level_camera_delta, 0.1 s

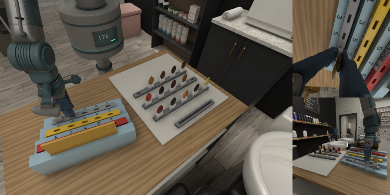R -286 474 329, 0 100 0, 37 0 -93, 11. Base. Camera 551, 1 76 65, 100 -2 0

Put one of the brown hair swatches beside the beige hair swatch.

R499503499500500500497
